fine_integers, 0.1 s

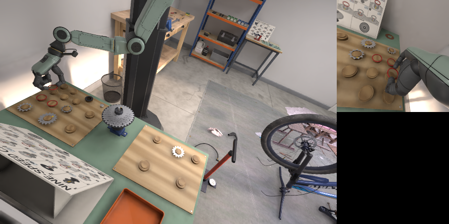R 125 -561 31, 19 7 -98, 44 -90 2, 20, tips 22 29 129, 23 82 131, 8 53 81, -13 49 73. Base. Camera 900 -448 637, -56 48 -68, 43 87 26
12526,-56086,3056,-30180,-6993,-3131,1964,2218,2907,12885,2268,8242,13053,780,5320,8123,-1348,4942,7264,0,0,0

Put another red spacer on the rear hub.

13128,-55601,3840,-30169,-6992,-3151,1556,2208,3110,12781,2266,8002,12962,781,5321,8112,-1346,4944,7254,7,3,3
